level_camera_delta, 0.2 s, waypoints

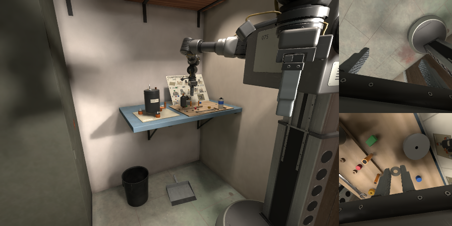R 192 243 1389, 0 100 0, -9 0 100, 22. L 221 72 302, -1 100 1, 56 0 83, 110. Base. Camera 356, -1 28 96, 100 3 0

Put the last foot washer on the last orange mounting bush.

R499501501500500500498 L497501501500500499500 B482500518
